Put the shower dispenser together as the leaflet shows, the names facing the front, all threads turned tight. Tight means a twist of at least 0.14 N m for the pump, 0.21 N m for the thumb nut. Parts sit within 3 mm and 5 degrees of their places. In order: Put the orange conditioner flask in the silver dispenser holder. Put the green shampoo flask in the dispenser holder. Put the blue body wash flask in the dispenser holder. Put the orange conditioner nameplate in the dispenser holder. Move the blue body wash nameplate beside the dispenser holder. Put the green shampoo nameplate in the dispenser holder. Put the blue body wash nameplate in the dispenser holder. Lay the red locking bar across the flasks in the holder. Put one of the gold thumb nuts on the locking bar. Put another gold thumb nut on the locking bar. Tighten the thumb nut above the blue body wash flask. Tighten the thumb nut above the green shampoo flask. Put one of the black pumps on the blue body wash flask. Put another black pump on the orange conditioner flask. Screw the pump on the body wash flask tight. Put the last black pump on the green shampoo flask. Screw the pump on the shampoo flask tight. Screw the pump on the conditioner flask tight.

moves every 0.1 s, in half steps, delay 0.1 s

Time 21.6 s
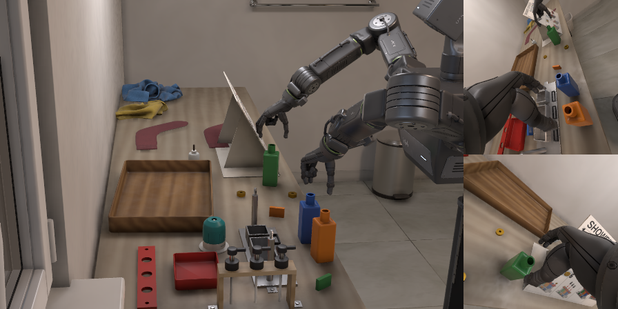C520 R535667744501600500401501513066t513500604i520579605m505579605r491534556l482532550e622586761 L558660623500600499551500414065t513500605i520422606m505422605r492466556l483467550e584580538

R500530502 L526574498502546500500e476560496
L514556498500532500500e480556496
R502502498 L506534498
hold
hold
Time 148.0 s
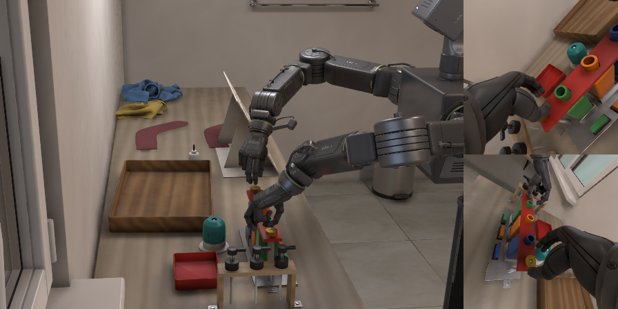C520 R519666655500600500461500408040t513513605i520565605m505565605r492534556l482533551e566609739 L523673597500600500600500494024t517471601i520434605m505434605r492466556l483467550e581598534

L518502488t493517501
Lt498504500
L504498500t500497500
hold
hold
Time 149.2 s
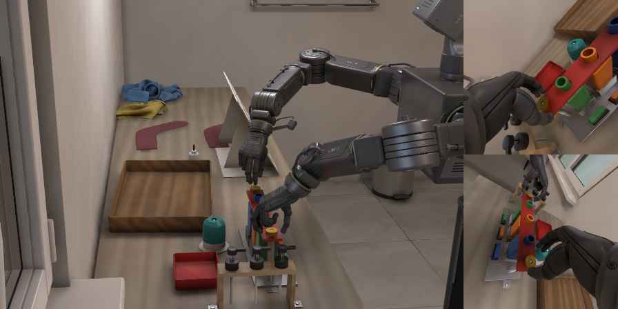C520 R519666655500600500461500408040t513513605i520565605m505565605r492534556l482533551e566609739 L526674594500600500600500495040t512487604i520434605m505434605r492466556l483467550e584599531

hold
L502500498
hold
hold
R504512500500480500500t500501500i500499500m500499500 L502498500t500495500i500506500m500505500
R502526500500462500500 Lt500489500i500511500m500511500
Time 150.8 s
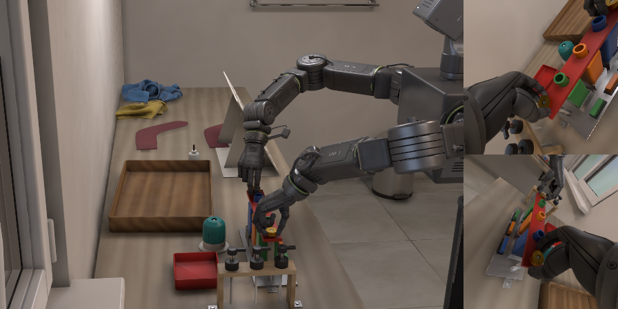C520 R519674655500600500478500402038t513514605i520565605m505565605r492534556l482533551e564613737 L526674593501600499595499470017t512476604i522446605m503448604r492466553l483467547e586599529

L502498502502606502500t504469486i495519493m501513494r500500498l500500498
L502498502502602502500t503471487r500500498l500500498
L502496504502600502500t501473488m499512495r500500498
L504496504502606502500t498473489i495519493m499510496r500499498l500499499
L506496504502618500500t496474490i496518494m500508497l500499499e466572522
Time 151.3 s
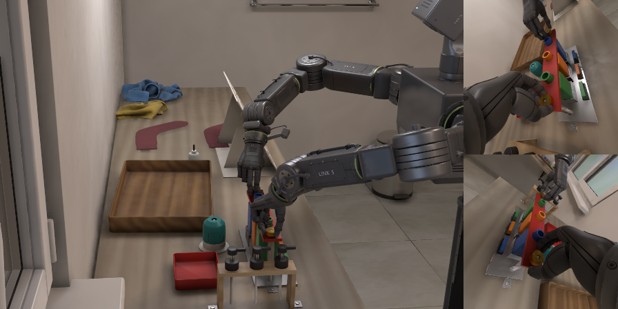C520 R519674655500600500478500402038t513514605i520565605m505565605r492534556l482533551e564613737 L525674592501600499554499416017t519476604i521443606m505450604r492467550l482467545e588601527

L506494504504630500500t493475490i497518494m501506497
L506494506504638500500t490478491i498521493m501505497r500499499l500499499e432544566
L508494508504618498500t487480492i498518494
L512494508502580498500t491482493m501503498
L514494504t498485494i497522492m501498500r499499499
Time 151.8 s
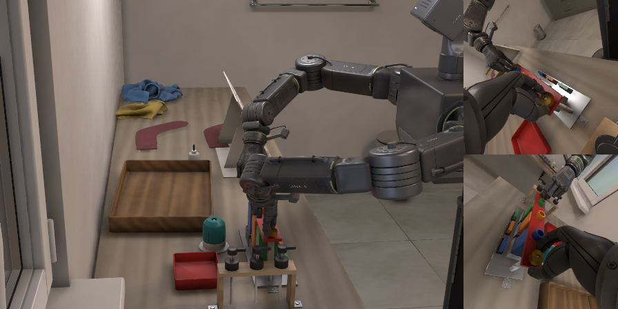C520 R518674655500600500478500402038t513514605i520565605m505565605r492534556l482533551e564613737 L524674593500600500475500403008t508469602i520442606m504456602r492465548l482465543e580612534

Lt506488496i497523492m501498501
R506496496500500502500 Lt509490497i499514496m500504499
hold
R502500496 Lt509495500i500511497m500504499
Rt500503500i500497500m500497500 Lt509497500i499510497m500502499l500499500
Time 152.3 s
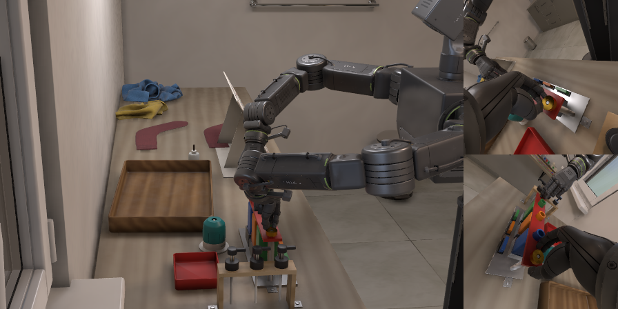C520 R519674656500600500478500402038t513514605i520565605m505565605r492534556l482533551e564613737 L525673595500600501464501407000t505462600i520447606m505454603r491464547l482465543e577613537

R504498496t500508500i500491500m500491500 Lt508504502i500505498m500498500r500500501l500500501
Rt500512500i500487500m500488500 Lt506515504i500496499m500489501r500501505l500501503
Rt500504499i500497499m500498499 Lt504522504i500490499m500484501l501502506
Rt501512496i499495498m500495497r500500498l501500498 Lt505524505i500489500m500486502r500501506
R502500498t503525490i498489496m499489494 Lt507524504m500492501
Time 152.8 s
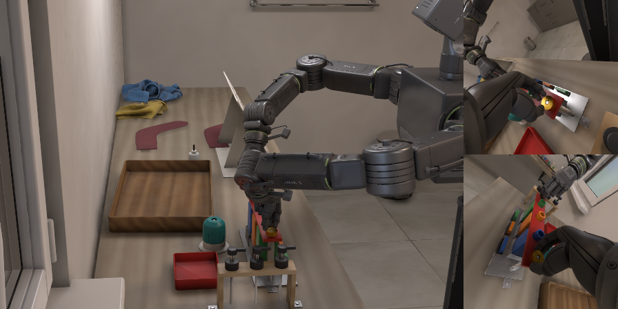C520 R519674655500600500478500402023t513521605i521556606m506557606r492534556l482533551e564613737 L525673594500600501464501407012t505467600i520442605m505443605r491465551l482466546e577613537

Rt504533485i498485494m499485493r500500497l501500498 Lt510519502i500497500m500497500
Ri498486495m499486494l500500498 Lt504504500l500500501
R500498498500508500500t504533485i498485495m499484494r500500498 L502500498500496500500t501497500i500501500
R500498498502540500500r500500498l500500498 L502500498500472500500
R502500498502576500500r500500498 L502500498500446500500t499496500
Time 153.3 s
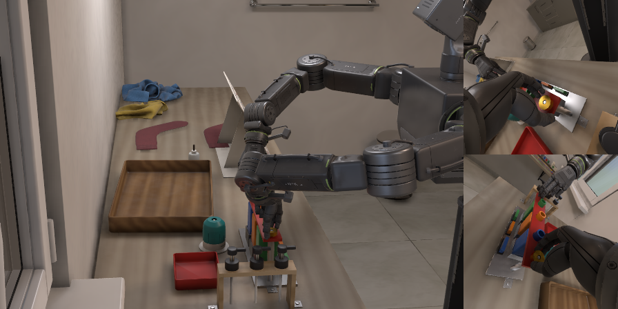C520 R519674655500600500476500403018t513524604i521553604m504556604r492533552l482533547e564613737 L526673593500600500465500406040t513489605i520435605m505435605r491466555l482467550e577613537

R502500498500608500500r500500498l501501498 L504500498500418500500
R502500498498626502500 L504500498500398502500e550470448
R500498498498636504500t503532485r500500498l500500498 L504498500500386502500
R498498500498640504500 L504498500502380502500
R498496498498644504500m501482493r500501498l500500498e452512430 L504498502502386502500
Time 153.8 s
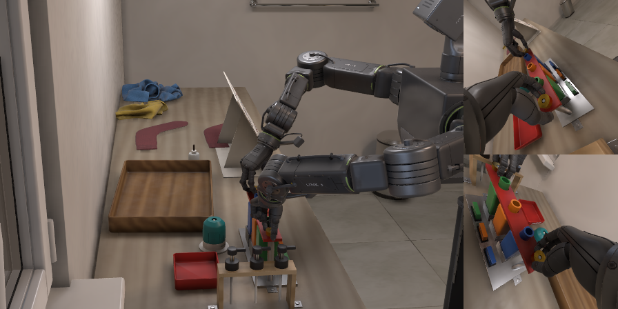C520 R519674655502600502417502445017t510525604i521553604m504557605r492533549l482534544e564611737 L526674592500600498525498403038t513486605i520436605m505435605r491466555l482467550e585609529

R498496498498646504500e438466398 L504496504504396502500e518450492
R498496496500646504500t511530486m501481492l500501499e434396356 L504496506504420500500
R498496500502646504500e447352324 L502496504504450502500
R496494506504624504500t517528488i496491496m499480491r500501499l500501500e469364338
R498492508504584504500t521526489i496493497
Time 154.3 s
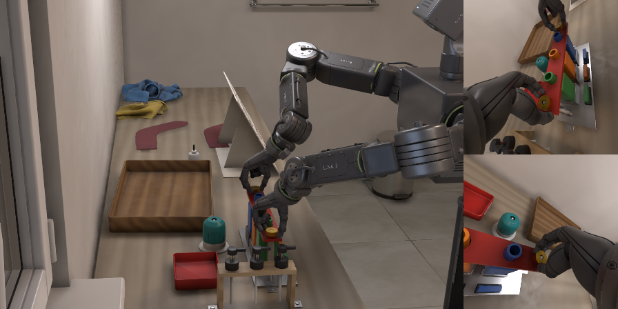C520 R519674653502600499407502538013t499528601i521548603m507559606r492534548l482535543e553601717 L526674593500600500574500433038t513486605i520436605m505435605r491466555l482467550e589600526

Rt525524490i497495498m497483493
R502492514t516523490i498497499r499501500 L504496506500500500500
Rt498514493i499498498m497484494
Rt494507498i499492498m498484495
Rt493507498i499492498m499486495 L506498500
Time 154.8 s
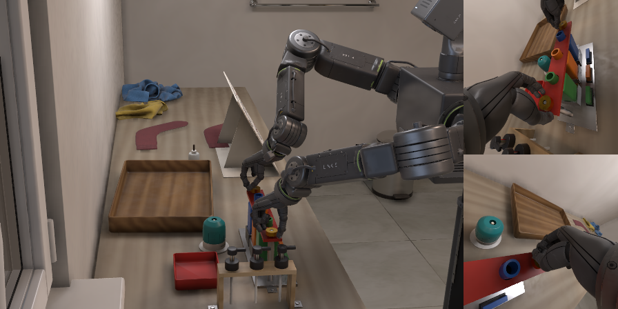C520 R517673654499600500421499561000t523542598i519547603m506554604r491536547l482535543e552590703 L526674593500600500575500434038t513486605i520436605m505435605r491466555l482467550e589599526

Rt493506498
Rt492502500i499495498m499489496
Rt491497502i499497499m498491497 L506498506
Rt490494503i499499500m499493498 L508496508
Rt490491504i499500500m499494498
Rt490489504i500501500m499495498
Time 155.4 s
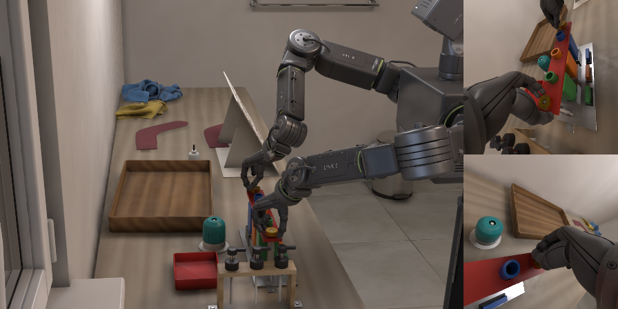C520 R517673654499600501421499562000t523542599i520548605m506554606r491536547l482535543e552590703 L526674593500600500575500434038t513486605i520436605m505435605r491466555l482467550e589600526

Rt490488505r500500502l500499501
Rt490487505i500501500m500496499r500499503l501499502
Rt490488505l501499503
Rt493488505l500500501
R512502502500500498500t492486505i500501500m499497499r500500501l500500501e500498494 Lt500494500i500506500m500506500
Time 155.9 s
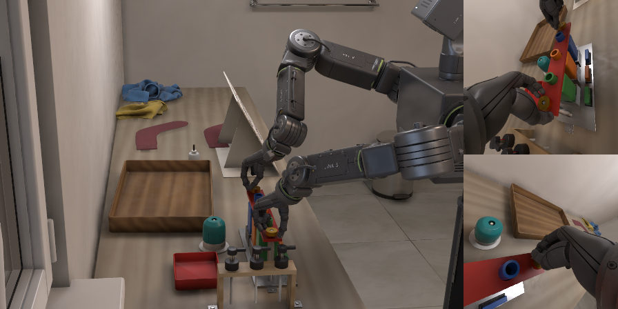C520 R517673654499600500422499562000t524541599i519551605m506554606r491535550l482534545e552590703 L526674593500600500575500434038t513486605i520436605m505435605r491466555l482467550e589600526

Rt492480505i501506500m499503499r500499502l500500501e500494488 Lt500488500i500512500m500512500
Rt491474505i501512500m500508499r500498503l500500503e502488488 Lt500488500i500512500m500512500
Rt491473505i500512500m500509499r500499503l501499504e502486488 Lt500495499i500502499m500502499
Rt489473504m500507500 Lt502484495i499506498m499505497r500500499l500500499
Rt490484501r500500502 Lt503472488i498513495m499512493r500500497l500500498
